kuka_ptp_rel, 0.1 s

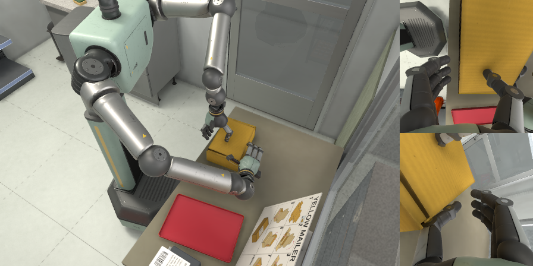R joints 63 34 -93 54 -25 62 61, 619 -94 914, -3 97 -26, 38 25 89, 18, tips 0 -19 144, 23 17 146, 0 17 146, -23 18 146. L joints 104 -4 -120 95 -57 7 -2, 467 -64 930, 6 -2 -100, 98 -17 6, 63, tips 0 42 144, 23 -39 146, 0 -38 147, -23 -39 147. Torso joints 800. Base. Camera 645 -866 1934, -20 61 -77, 96 28 -3

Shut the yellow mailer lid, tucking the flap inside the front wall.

R: PTP_REL {A1 -0.85, A2 -0.92, A3 3.56, A4 -1.86, A5 -6.84, A6 -0.50, A7 -5.48}
R: GRIP(15.0)
L: PTP_REL {A1 0.12, A2 -0.11, A3 -0.16, A4 -0.19, A5 0.15, A6 0.37, A7 -0.05}
L: GRIP(60.2)
L: SET_thumb({thumb_x 0.0, thumb_y -1.2, thumb_z 0.5})
